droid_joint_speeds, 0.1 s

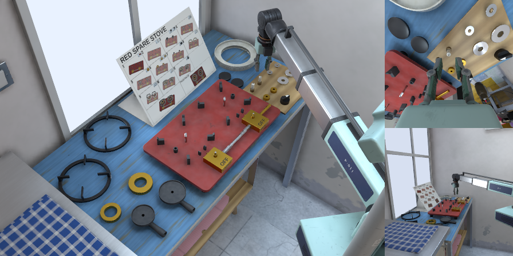R joints -11 97 176 176 0 -97 11, 839 160 104, 0 0 -100, 0 -100 0, 29. Torso joints 536. Base. Camera -433 630 1241, 65 -9 -75, -14 -99 0

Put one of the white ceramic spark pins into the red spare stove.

[0.00, -0.13, -0.008, -0.007, 0.00, 0.13, 0.00, 0.69, 0.000, 0.000, 0.000, 0.00]
